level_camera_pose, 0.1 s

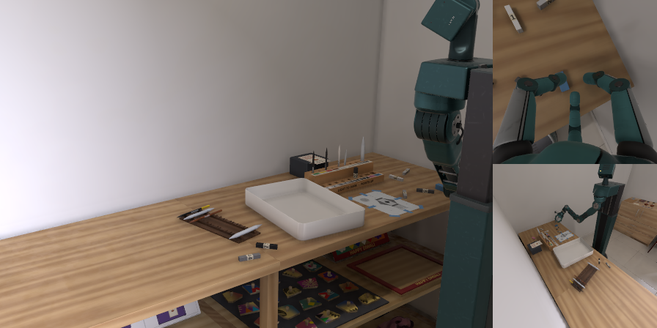R 776 668 2042, 1 76 64, 96 17 -22, 32, tips 0 -24 152, 21 12 153, -21 12 153. Base. Camera 747, 0 30 95, 100 0 0
R694667761501576564596517478032t500500500i500500500m500500500 B500500500

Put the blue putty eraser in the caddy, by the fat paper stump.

R693668760491577562583541462032
